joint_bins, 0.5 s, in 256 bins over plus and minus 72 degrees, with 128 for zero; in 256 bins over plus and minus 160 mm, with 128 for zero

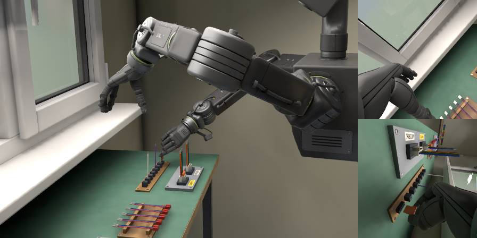R joints 92 48 -120 95 -18 6 39, 599 -137 46, 76 13 -64, -17 99 0, 8, tips 13 24 104, 13 53 106, 5 37 56, -8 33 50, -18 33 45. L joints 141 60 -123 114 88 -68 53, 509 253 293, 0 0 -100, -100 0 0, 81, tips 13 10 103, 18 -89 104, 3 -90 105, -11 -90 102, -24 -88 86. Torso joints 659. Base. Camera -51 1232 546, 38 -89 -24, -92 -39 -3

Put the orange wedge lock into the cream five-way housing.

147 145 106 167 126 109 125 0 128 128 128 128 128 128 128 128 127 128 128 127 128 129 128 128 128 128 128 128 128 128 255 128 128 128 128 128 128 128 128 128 128 128 128 128 128 128 128 128 128 128
